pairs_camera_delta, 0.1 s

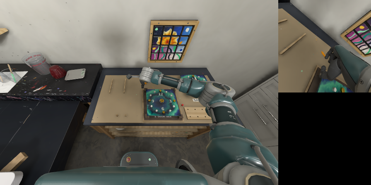R 24 -65 730, -1 59 81, -3 -81 59, 16, tips 17 24 106, 17 66 107, 6 44 73, -10 40 65, -22 39 59. Base. Head 0 54. Camera 1441, 0 -59 -81

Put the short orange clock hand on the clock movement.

position x=+18 y=-28 z=+23 rotation rx=+0.2 ry=+0.0 rz=+0.0 grip=+1 thumb thumb_x=+0 thumb_y=+1 thumb_z=+0 index index_x=+0 index_y=+3 index_z=+0 middle middle_x=+0 middle_y=+0 middle_z=+1 ring ring_x=+0 ring_y=+0 ring_z=+1 little little_x=+1 little_y=+0 little_z=+0 | base forward=+0 left=+0 turn_left=+0.0 | head pan=+0.0 tilt=-0.1
